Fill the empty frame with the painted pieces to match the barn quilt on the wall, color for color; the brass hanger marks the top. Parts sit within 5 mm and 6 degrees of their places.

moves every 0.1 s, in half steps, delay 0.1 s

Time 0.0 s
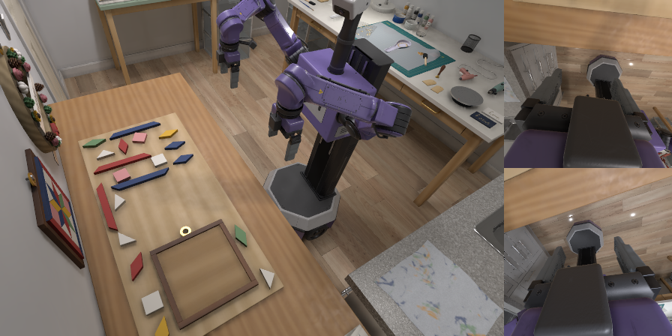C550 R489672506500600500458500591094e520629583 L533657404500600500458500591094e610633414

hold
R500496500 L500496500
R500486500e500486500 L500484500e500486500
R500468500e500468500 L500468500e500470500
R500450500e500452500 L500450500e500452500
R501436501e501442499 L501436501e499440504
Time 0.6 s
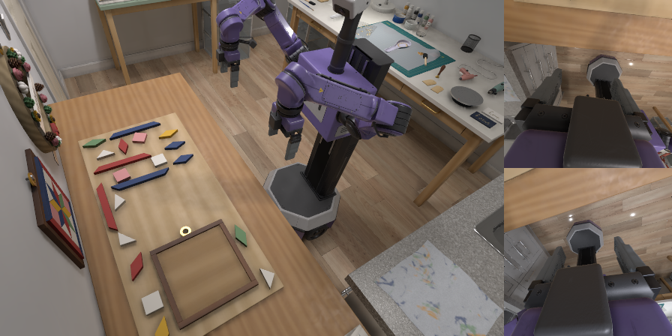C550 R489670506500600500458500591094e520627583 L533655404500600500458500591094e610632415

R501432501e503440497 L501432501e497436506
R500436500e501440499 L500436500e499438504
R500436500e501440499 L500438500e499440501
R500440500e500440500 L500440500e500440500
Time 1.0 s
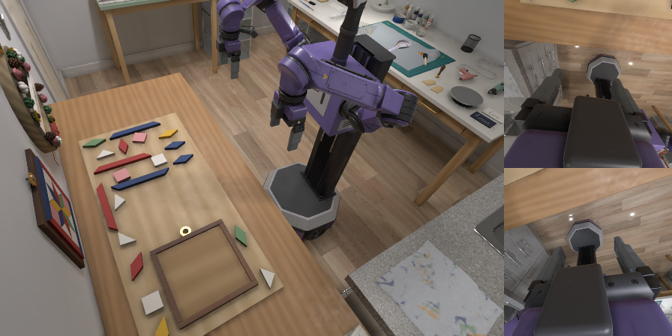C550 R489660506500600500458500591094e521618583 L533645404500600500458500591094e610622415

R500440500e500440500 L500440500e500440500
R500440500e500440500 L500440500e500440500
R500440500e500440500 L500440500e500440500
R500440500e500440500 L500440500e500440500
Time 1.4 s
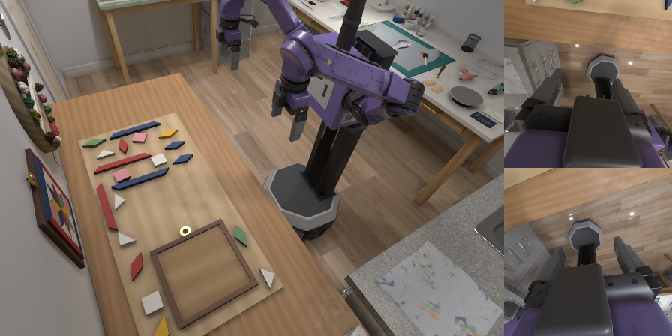C550 R489650506500600500458500591094e521609583 L533636404500600500458500591094e610613415

R500444500e499442501 L500444500e501442499
R500454500e496444504 L500454500e504448493
R500470500 L501470501
hold
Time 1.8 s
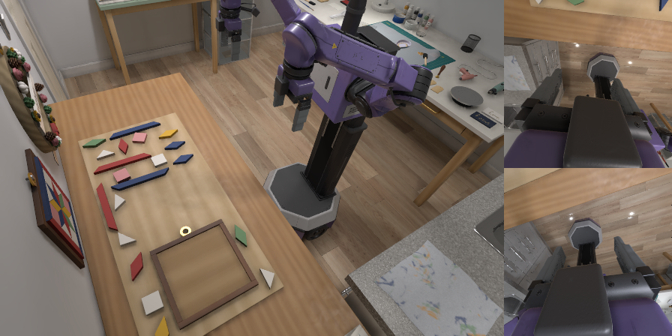C550 R489642506500600500458500591094e521600583 L533627404500600500458500591094e610604415

hold
hold
hold
L500498500 B500500505
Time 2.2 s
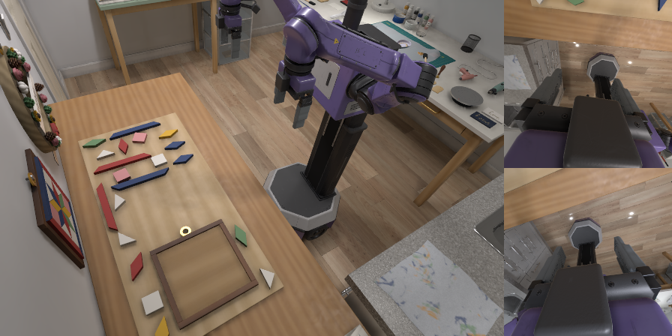C550 R489640506500600500458500591094e520597583 L533625404500600500458500591094e610602414

B500500515
B500500530
L503500497 B500500545
L504500496 B500500557
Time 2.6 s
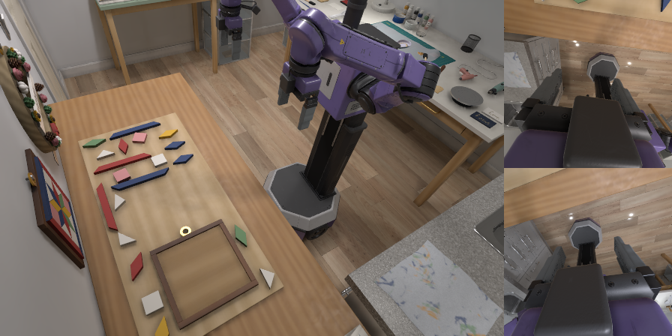C550 R490640502500600500455500589094e518597580 L537625402500600500455500589094e614602415

R504500496 L506500494 B500500567
B500500574
R502500499 B500500579
R502498499 B500500581
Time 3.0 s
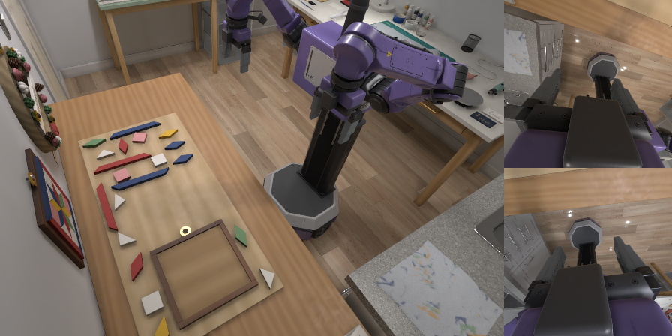C550 R497640481500600500440500580094e511597563 L562625391500600500440500580094e635602417

B500500580
B500500576
B500500568
R499500503 B500500558
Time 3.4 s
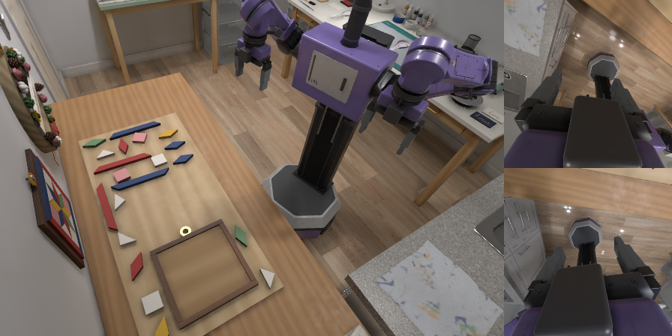C550 R511640457500600500424500564094e506597540 L594625383500600500424500564094e659602426

B500500546
B500500533
R497500503 L494500502 B500500519
R497500503 B502500507
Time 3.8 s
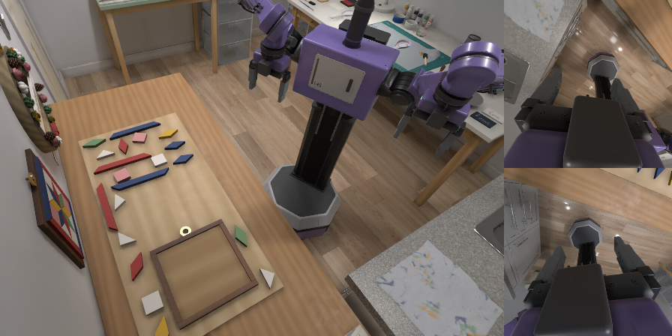C550 R522640444500600500415500553094e506597525 L615625383500600500415500553094e673602434

R495500503 L494500501 B510500500
B521500499
B533500499
B544500500
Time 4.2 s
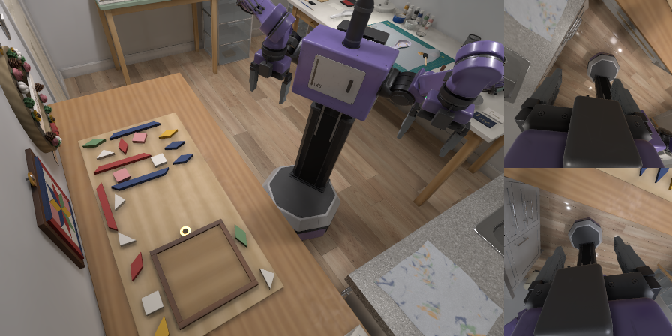C550 R521639441500600499415500552094e503597521 L614624381500600499415500552094e672602431

B554500500
R499502494 B561500501
B566500501
B570500501
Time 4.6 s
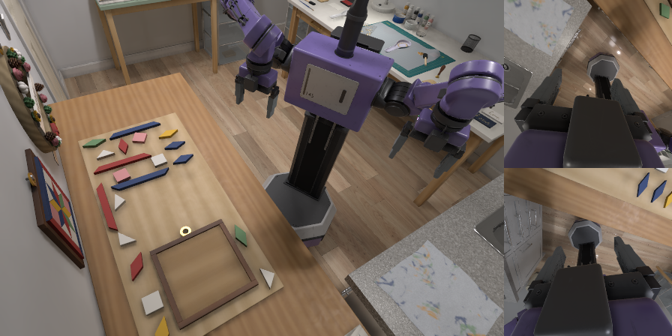C550 R510640423500600500415500552094e493597504 L603625362500600500415500552094e662602414

B572500501
B571500501
B569500501
B564500501
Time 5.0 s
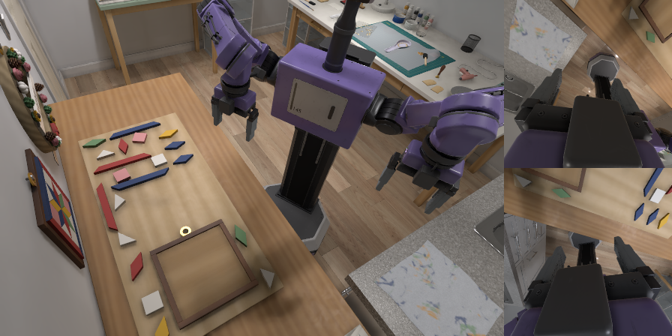C550 R496640398500600500415500552094e478597479 L589625338500600500415500552094e647602390

B558500501
B549500501
B540500501
B529500500
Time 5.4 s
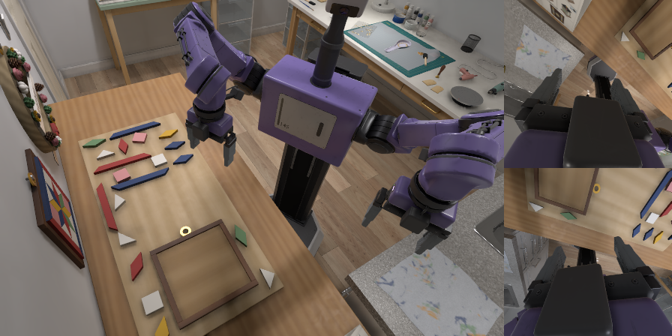C550 R483640377500600500414500552094e466597459 L576625317500600500414500552094e635602369

B517500500
B506500499
B501500493
B499500484
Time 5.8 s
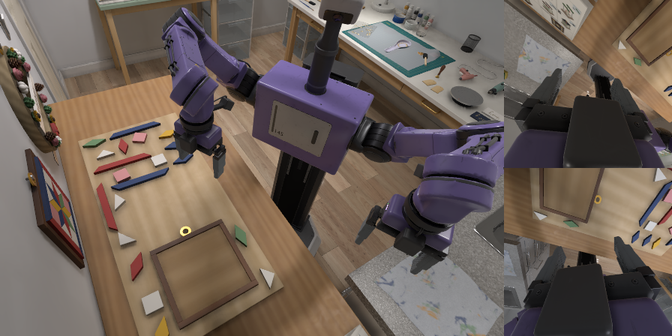C550 R479640369500600500414500552094e462597451 L572625310500600500414500552094e631602362

B500500473
R494502500 L493500498 B500500463
B500500453
L494500500 B500500445
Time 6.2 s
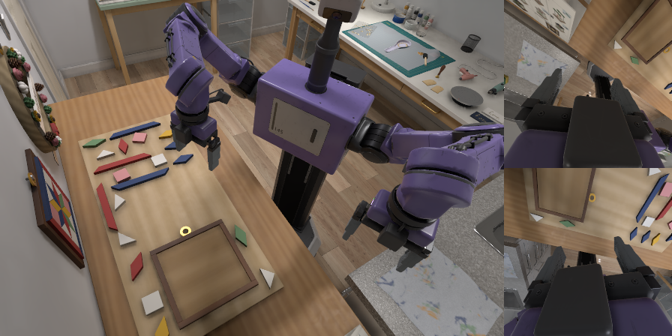C550 R474640376500600500418500557094e462597458 L564625310500600500418500557094e624602358

B500500438
L500498504 B500500432
R499500503 B499500425
B500500420
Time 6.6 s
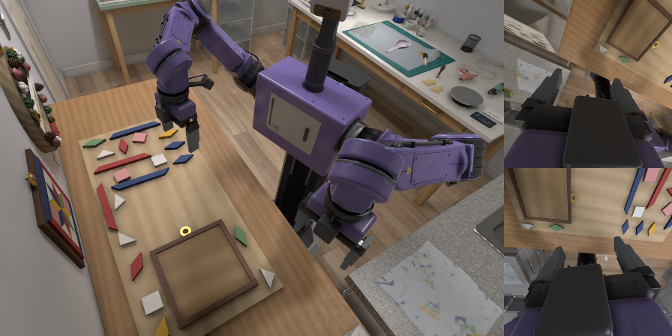C550 R462640393500600500429500570094e463597476 L538625313500600500429500570094e607601350

L498500501 B500500416
B500500414
B500500413
L500498503 B500500412
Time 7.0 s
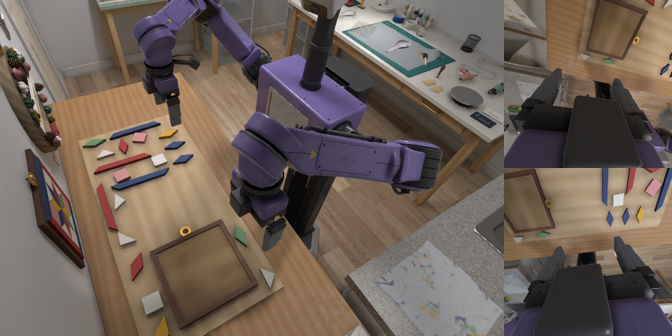C550 R449640419500600500447500585094e470597499 L506625323500600500447500585094e581601344

B500500413
B500500415
B500500419
B500500423
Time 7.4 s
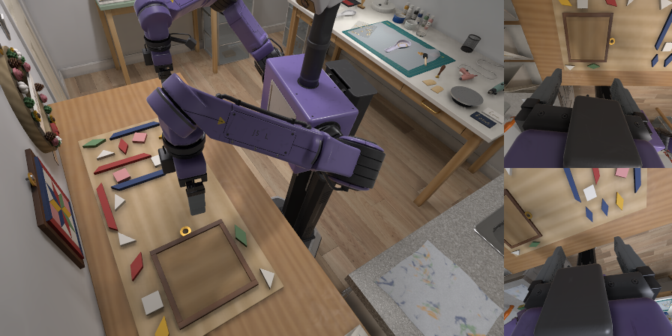C550 R444640448500600500469500595094e483597521 L475625342500600500469500595094e553601343

L503500499 B500500429
B500500436
B500500443
L502500496 B500500451
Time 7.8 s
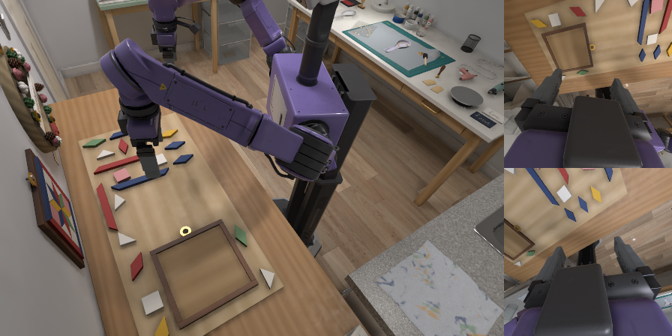C550 R444640473500600500489500599094e498597537 L453625363500600500489500599094e530601348

R501500498 B500500460
L501500496 B500500470
R499500496 B500500479
B500500490
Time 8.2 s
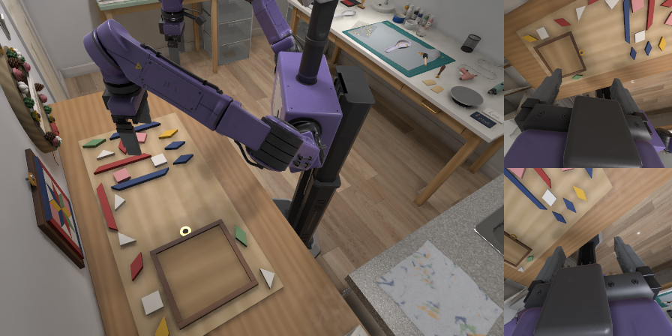C550 R447640488500600500501500600094e508597544 L443625377500600500500500600094e517601353

L503500497
hold
R501498498
hold
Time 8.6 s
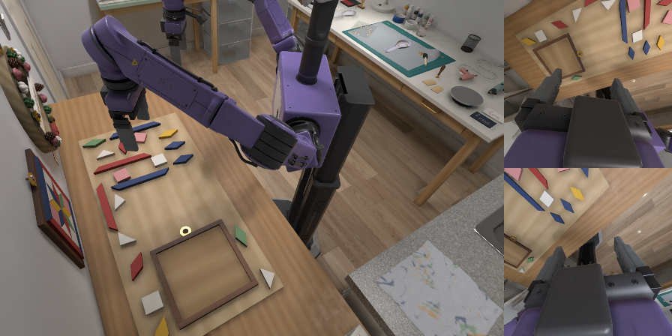C550 R448640489500600500502500600094e509597545 L442625379500600500502500600094e516601354

hold
hold
E502504
E513524
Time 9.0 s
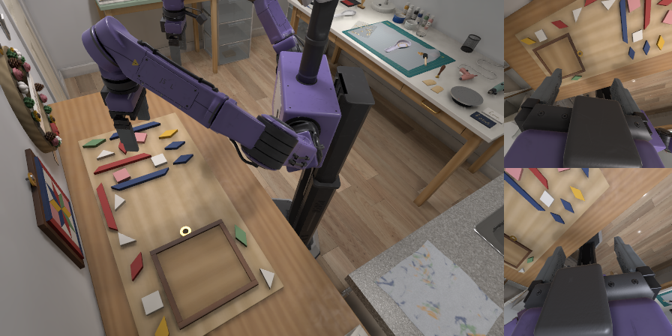C550 R448640489500600500502500600094e509597545 L442625379500600500502500600094e516601354

E529554
E546586
E556604
E555602
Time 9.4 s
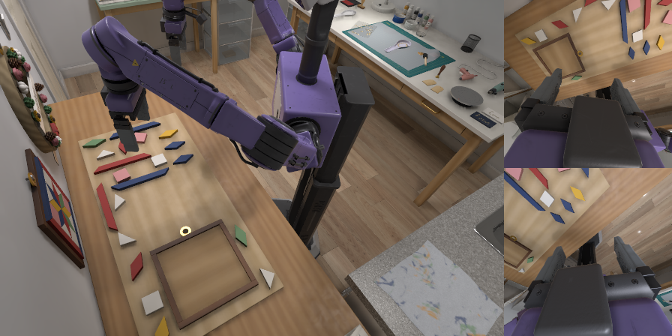C550 R448640489500600500502500600094e509597545 L442625378500600500502500600094e516601354

E542578
hold
hold
hold
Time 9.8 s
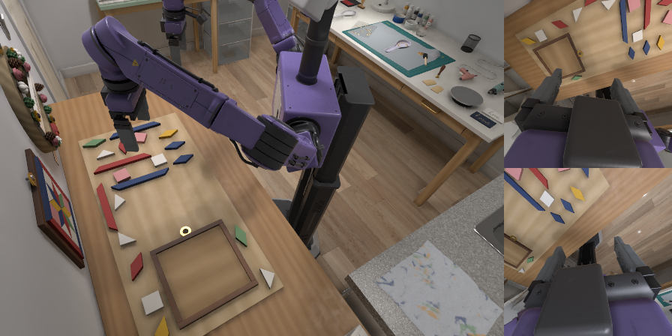C550 R448640489500600500502500600094e509597545 L442625378500600500502500600094e516601354

hold
hold
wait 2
R511514519500514500500 L499518521500498500460
R523530541500528500500 L493540543500496500460
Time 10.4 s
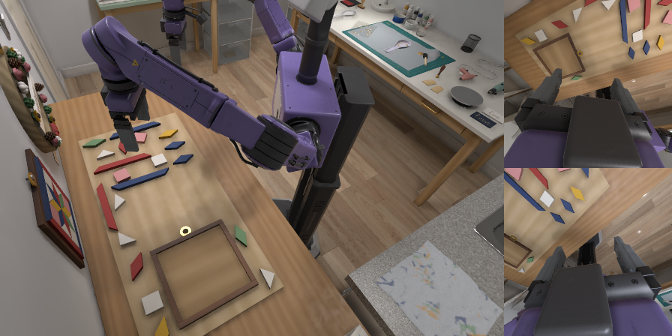C550 R448640489500600500502500600094e509597545 L442625378500600500502500600094e516601354

R539550571500540500500 L491566573500492500460
R550562592500544500500 L486584594500492500483
R556570604500544500500 L485594607500492500500e466514511
R560572606500544500500 L484598612500492500500e457516518
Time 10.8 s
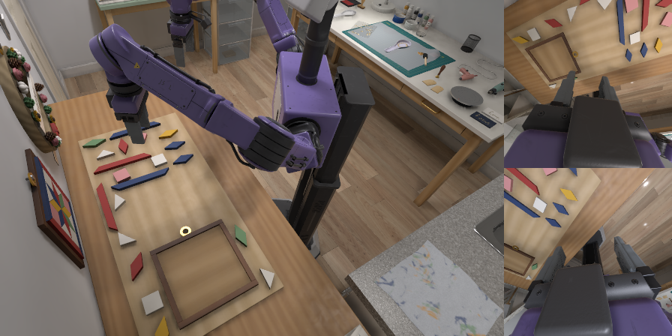C550 R452646497500600500519500598094e514599554 L441633387500600500499500600048e514602354

R560574606500544500500 L484602612502492501500
R561574604501546498500e565568598 L483602611502492501500
R562574605501546498500e559596600 L484602612502492501500
R561574607501546498500e558616598 L484602612502492501500
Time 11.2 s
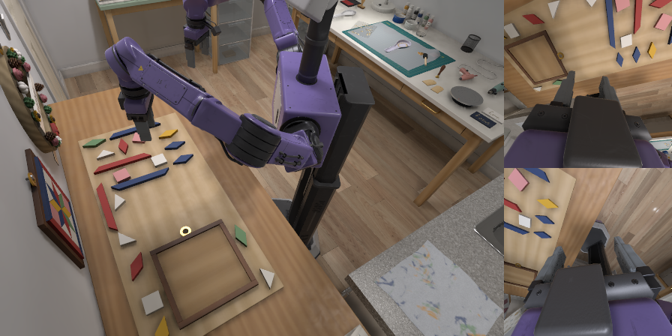C550 R461657514499600500542501591094e524607570 L438648404500600500495501600048e507604358

R560576609501546498500e561636593 L485602614502492501500
R560576609501546498500e566646579 L483602613502492501500
R561576607501546498500e571654563 L484602612502492501500
R560574606501546498500e578658549 L484602612502492501500
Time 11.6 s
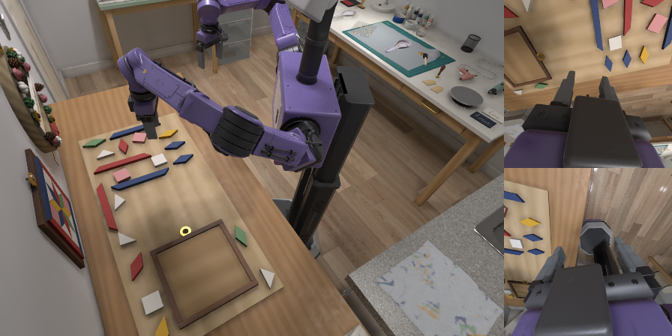C550 R471669530499600500563501578094e533627585 L436664421500600500490500600048e499606366

R560574606501546498500e583662530 L484602612502492501500
R559574603501546498500e589652513 L484602612502492501500
R553564590501544498500e584624500 L484602612502492501500
R543552573501540498500 L483602611501492503500
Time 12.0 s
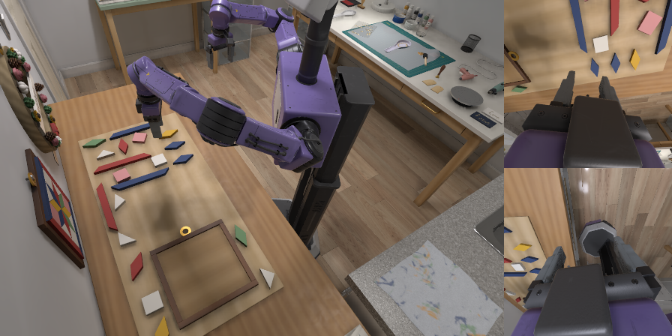C550 R480680547499600499580501561094e546652592 L433680438501600500486500599048e490611378

R529532547502528497500 L483602611501492503500
L483602611501492503500e461562603
L481604612502492501500e465574604
L481604612502492501500e472584608
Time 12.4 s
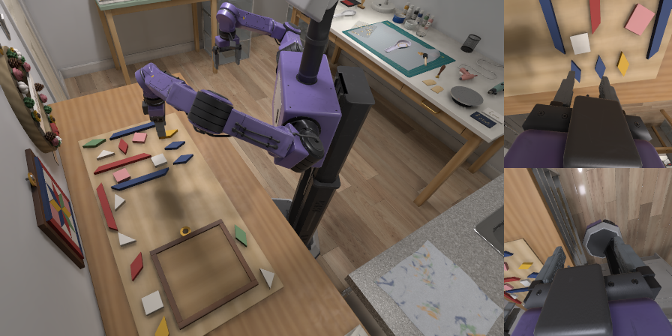C550 R485687556500600499589501546094e555664591 L431695455500600499481501598048e483618394

R501500503 L483604613502492501500e481590612
L485600610502492501500e491596612
R502500501 L487586597501492503500
L490568577501492503500
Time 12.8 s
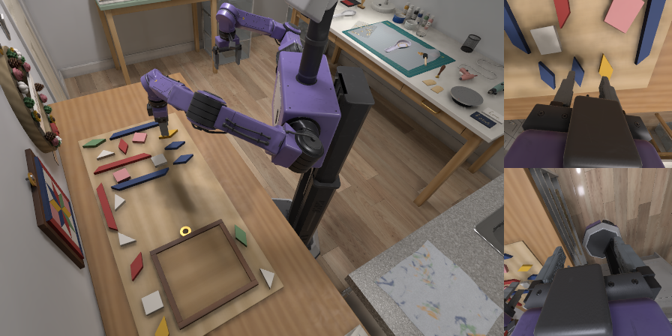C550 R485687556500600500589500545094e555664591 L428712472501600499477501597048e479632411

L493542551
L495522526
hold
hold
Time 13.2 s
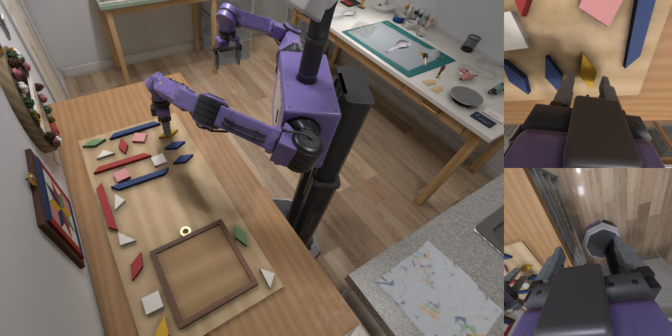C550 R485687557500600500589500545094e555664591 L427720482500600499474501597048e480642422

L500500500
hold
L500502500
L501516498
L502532497500502500500
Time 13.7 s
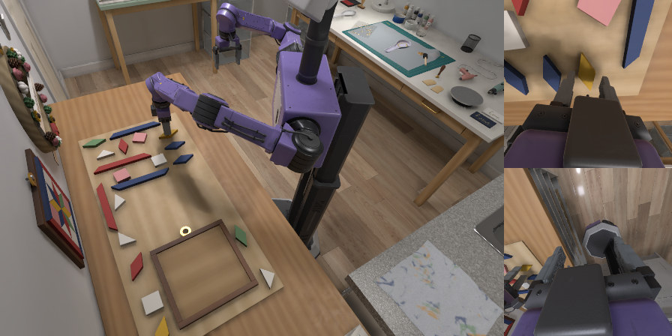C550 R485687556500600500589500545094e555664591 L426721482500600500474500597048e480642422

L504538498
L503534499
L503522499
hold
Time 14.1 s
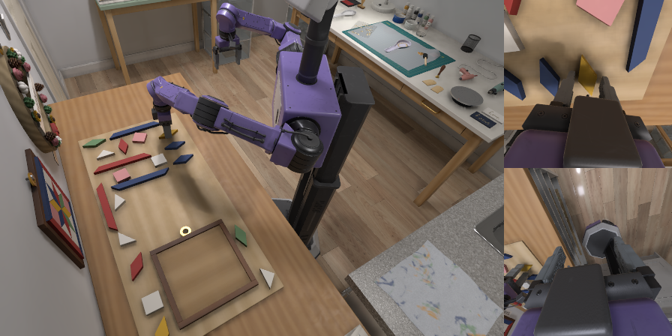C550 R485687556500600500589500545094e555664591 L427726482500600500475500597048e480644423

hold
L500502500500500500460
L500502500500500500460
L500500500500500500466
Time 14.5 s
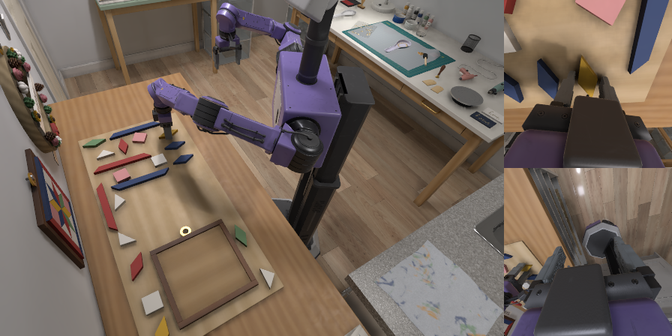C550 R485687556500600500589500545094e555664591 L427727482500600500475500597035e480645423

hold
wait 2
L500480500
L502462494500502500500
L507442471500512500500
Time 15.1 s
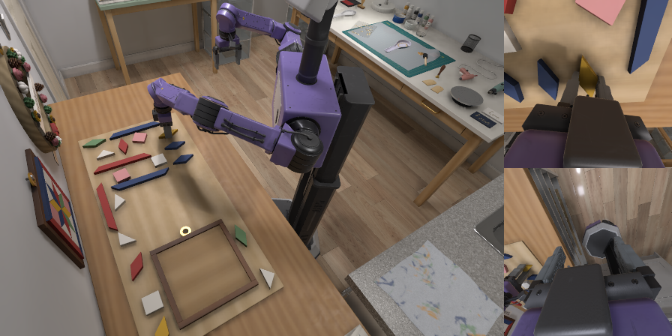C550 R485687556500600500589500545094e555664591 L427726482500600500475500597034e480645423

L517436442500522500500e488430423
L526444405501530498500
L538458379501536498500
L545474362499538497500e503432356
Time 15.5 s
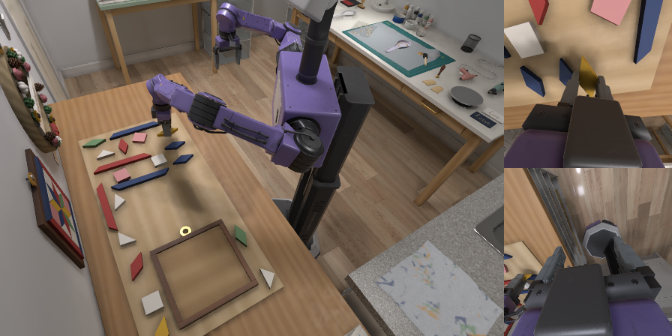C550 R485687557500600500589500545094e555664591 L429717473499600500486500599034e478635414

L549484355499538497500e512446355
L548492354499538497500e520460356
L548496354499538497500e528472358
L548498354498538499500e537482359
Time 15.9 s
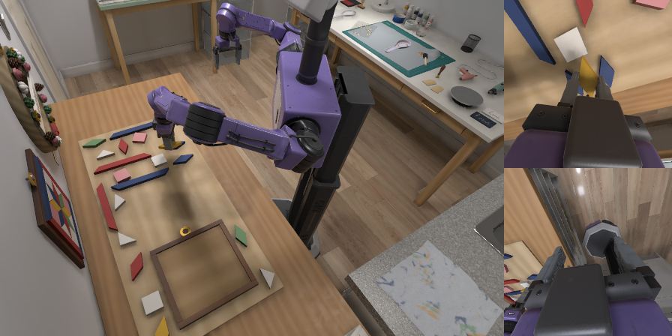C550 R485687556500600500589500545094e555664591 L436714451499600500506500600034e479625391

L549500353498538499500
L549500353498538499500
L547500352498538499500e564504365
L547500352498538499500e574514369
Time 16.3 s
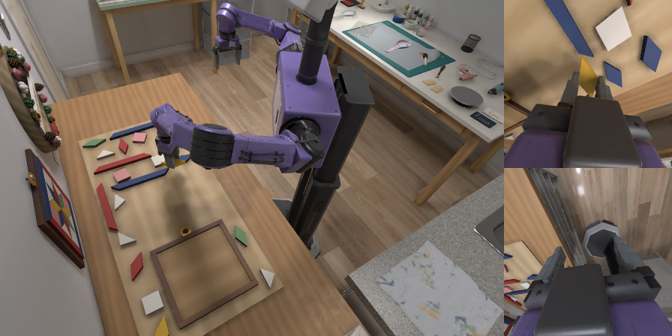C550 R485687556500600500589500545094e555664591 L443714429499600500526500597034e486623370

L547502352498538499500e582526372
L546502353498538499500
L549502353498538499500
L546502353498538499500
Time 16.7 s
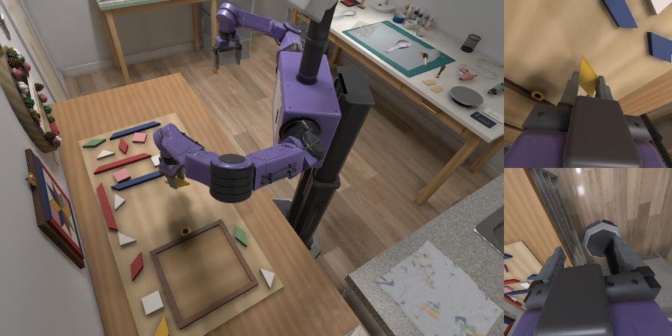C550 R485687556500600500589500545094e555664591 L450714406499600500545500589034e498625349

L549502353498538499500e618566400
L548504354498538499500
L546506353498538499500
L546508353498538499500
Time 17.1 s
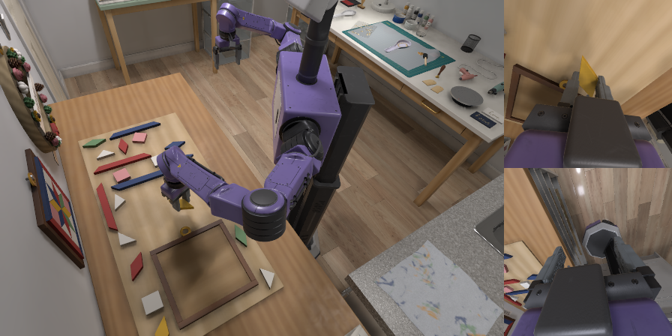C550 R485687556500600500589500545094e555664591 L457714384499600501562500579034e516634332

L548510354498538499500
L548514354497538498500
L547522356497538498500
L542530374497536498500
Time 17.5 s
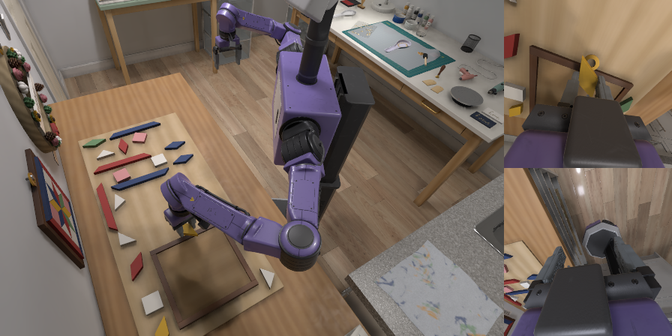C550 R485687556500600500589500545094e555664591 L464715361499600501576500565034e537652324

L534536398498532499500
L524530434498522499500
hold
L505510484
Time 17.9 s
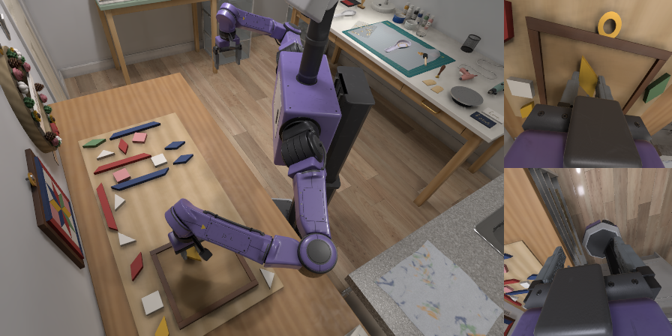C550 R485687556500600500589500545094e555664591 L469720346499600501586500551034e550666325

L502504494
hold
hold
L501508498
L501516498500498500500
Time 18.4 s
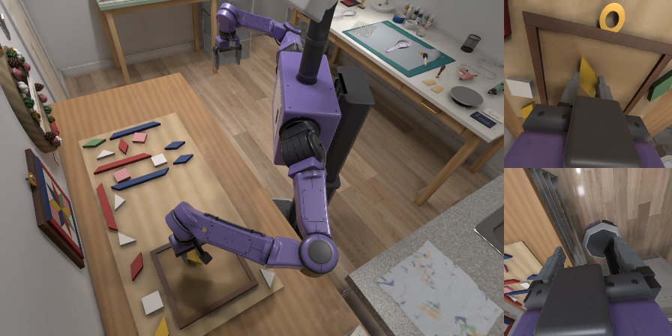C550 R485687556500600500589500545094e555664591 L469721345500600500586500551034e551667325

L501522498
L501524498
L501518498
L500514500
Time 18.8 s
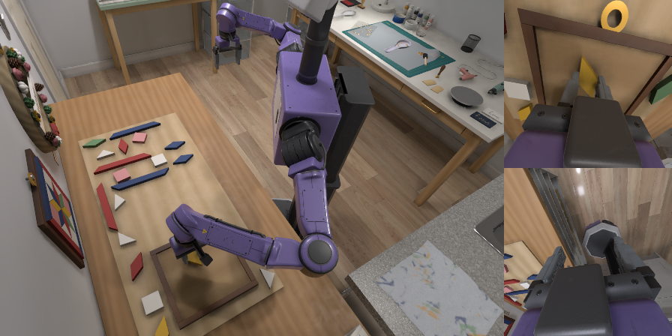C550 R485687556500600500589500545094e555664591 L469723345500600500586500551034e551668325

hold
L500504500500500500510
L500500500500500500507
hold
